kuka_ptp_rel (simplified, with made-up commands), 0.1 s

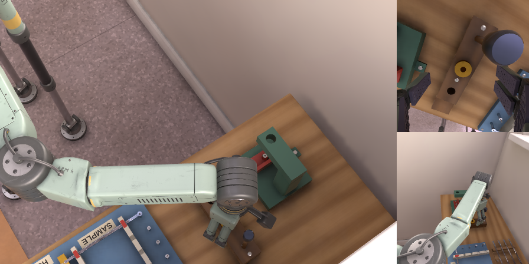R joints 26 96 -85 65 -87 97 30, 861 76 85, 0 0 -100, 16 -99 0, 96. Torso joints 577. Camera 981 -176 1218, -24 29 -93, 77 64 0

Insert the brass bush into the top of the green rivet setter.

PTP_REL {A1 0.09, A2 -0.43, A3 -0.37, A4 0.43, A5 -0.36, A6 -0.53, A7 0.77}
GRIP(56.3)
